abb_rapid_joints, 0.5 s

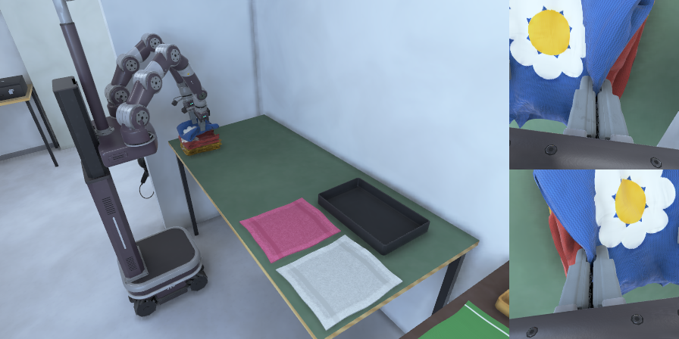R joints -28 46 2 103 32 26 0, 428 68 919, -1 26 -97, 0 97 26, 7. L joints 8 35 14 109 34 27 -39, 425 184 919, 1 -26 -97, 0 97 -26, 6. Torso joints 744. Base. Camera -92 -1539 1629, 39 76 -52, 87 -50 -7
T_ROB_R: MoveAbsJ [-28.4,46.4,2.0,102.6,32.0,25.6,-0.2], vmax, fine, tool0;
T_ROB_R: g_MoveTo 7.4;
T_ROB_L: MoveAbsJ [8.1,34.8,14.2,109.3,33.6,27.3,-38.9], vmax, fine, tool0;
T_ROB_L: g_MoveTo 6.5;
Set_torso [743.7];
Set_base [0.0,0.0,0.0];

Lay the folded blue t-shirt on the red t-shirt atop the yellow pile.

T_ROB_R: MoveAbsJ [-28.2,49.9,3.6,100.1,35.3,23.4,-3.9], vmax, fine, tool0;
T_ROB_R: g_MoveTo 4.4;
T_ROB_L: MoveAbsJ [8.2,38.4,16.5,106.4,37.2,24.8,-43.0], vmax, fine, tool0;
T_ROB_L: g_MoveTo 5.0;
Set_base [0.1,-0.2,0.0];
